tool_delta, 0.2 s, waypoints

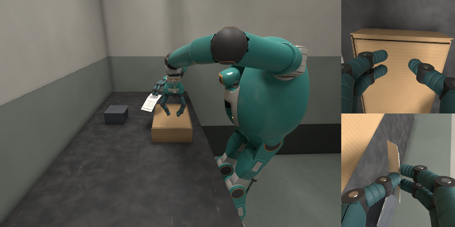R -77 320 945, -54 38 -75, -24 -93 -29, 0, tips 0 -5 144, 12 9 146, -12 8 146. L 15 343 758, 1 100 0, -100 1 0, 28, tips 0 23 146, 12 -22 147, -12 -22 147. Base. Camera 495, 0 42 91, 100 -1 0

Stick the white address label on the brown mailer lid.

R538492486497532486500t500504498i500496498m500496498 L500500500500500500501t500500500i500500500m500500500 B500500500
